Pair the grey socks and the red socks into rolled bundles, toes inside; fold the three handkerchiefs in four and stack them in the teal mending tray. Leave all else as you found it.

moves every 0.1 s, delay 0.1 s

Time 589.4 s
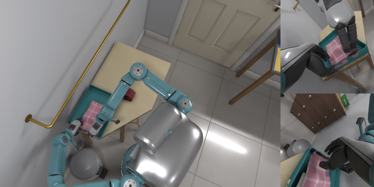C566 R462833327485597520441507419038t515520625i521573625m504573625e524760392 L437834329506599511471513405037t515479624i521427626m504427625e438765236

R499507491503491499500 L501506502499504501500
R499508493503493500500 L501507502500503501500
R499509494502494500500 L501506502500502501500
R498510494502494500500 L501507502500502501500
R499509494502495500500 L500506502499502501500
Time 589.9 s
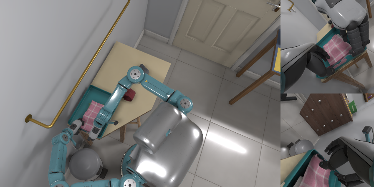C566 R461837323483596522453512412038t515520625i521573625m504573625e520762387 L438838331504599510465511407037t515479624i521427626m504427625e438767239

R499505496 L500504501
R500502499500499500500 L500501500500501500500
R500500500
hold
hold
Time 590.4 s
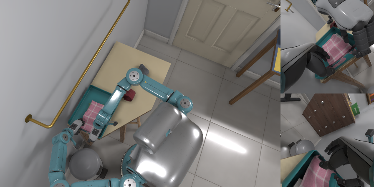C566 R460839321482596523457513411038t515520625i521573625m504573625e519764386 L438839331504599510463511408037t515479624i521427626m504427625e438768240

R500506500 L500506500
R500512500 L500512500
R500515500 L500515500
R500514500e498505497 L500513500
R500512500 L500511500
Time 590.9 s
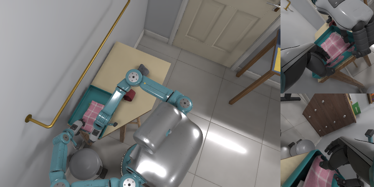C566 R460844321482596523457513411038t515520625i521573625m504573625e519766385 L438844331504599510463510408037t515479624i521427626m504427625e438771240

R500508500 L500509500
R500505500
L500502500
hold
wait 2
R500500501t500507500i500495500m500494500 Lt500495500i500506500m500506500
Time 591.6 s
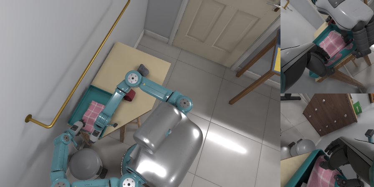C566 R460847321482596523457513411038t515520625i521573625m504573625e518768384 L438847331504599510463511408037t515479624i521427626m504427625e438773241

Rt500513500i500490500m500489500 Lt500489500i500512500m500511500
Rt500513500i500489500m500488500 L501500501t500488500i500513500m500512500
Rt500511500i500488500m500489500 Lt500489500i500507500m500511500
R500499500t500504500i500495500m500494500 L500499500t500497500i500506500m500506500
Rt500503500i500495500m500496500 Lt500497500
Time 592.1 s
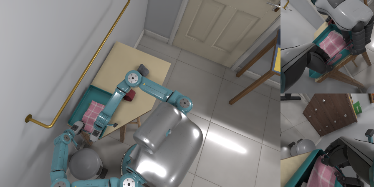C566 R460847321482596523457513411011t515534625i521560625m504560626e518768384 L438847331504599510463511408012t515467624i521439626m504440626e438773241

Rt500503499i500499499m500498499 Lt500500499i500503499
Ri500498499 Lt500498500i500502499m500502500
R500499501t500501500i500499500 L500499500t500499500m500501500
Lt500499500i500502500m500501499e499495502
Lt500499500i500503500m500501499
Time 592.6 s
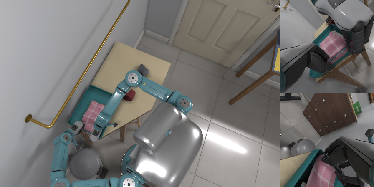C566 R460846322482596523457513411006t515537624i521558625m504558625e518767384 L438846331504599510463511408007t515465624i521443625m504443626e438773241

Rm500499500 Li500499500
Lt500498500i500500499m500502500
Lt500499500i500499500m500499500
hold
hold
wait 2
